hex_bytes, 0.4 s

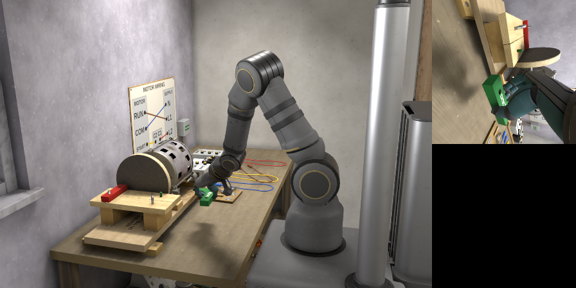R -36 499 1229, 15 84 53, -96 0 27, 23, tips 12 21 104, 18 56 105, 4 57 105. Base. Camera 612, -1 26 97, 100 2 0

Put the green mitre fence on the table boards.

9AE9F245881981582DE6A80D7FF8007FF801801800800800800800800
